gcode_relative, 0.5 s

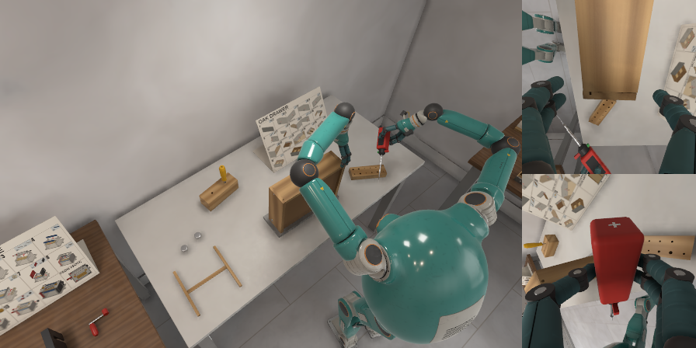R 540 -225 265, 33 55 -77, -21 -75 -62, 34, tips 0 -21 142, 12 30 148, -12 31 148. L 507 66 330, 1 -1 -100, 98 20 1, 110, tips 0 64 145, 12 -63 147, -12 -63 147. Base. Camera -218 681 1403, 56 -22 -80, -38 -92 -2

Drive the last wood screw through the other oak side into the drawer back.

T1 G91 G1 X16.6 Y19.8 Z3.8 A-7.4 B23.2 C-22.6 S19.4
T2 G91 G1 X4.3 Y-13.4 Z-0.3 A0.5 B0.6 C0.4 S110.0
